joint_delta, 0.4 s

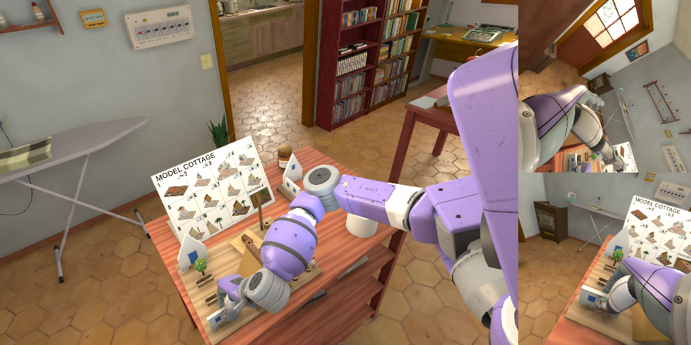R joints 95 47 -92 111 28 -87 131, 547 -199 865, 27 17 -95, 59 -81 2, 0, tips 15 38 124, 16 56 126, 7 44 68, -10 41 60. L joints 75 45 -11 135 63 -74 126, 481 96 1269, 29 -95 -5, -90 -29 31, 96, tips 15 12 123, 21 -106 124, 4 -106 125, -13 -107 122. Torso joints 428. Base. Camera 379 162 1597, 10 -79 -61, -100 -7 -7

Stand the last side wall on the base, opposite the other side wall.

R550518521538558463494500t501513495i502487495m500500497r500501497 L504500500500501498501500 T499 B500500500
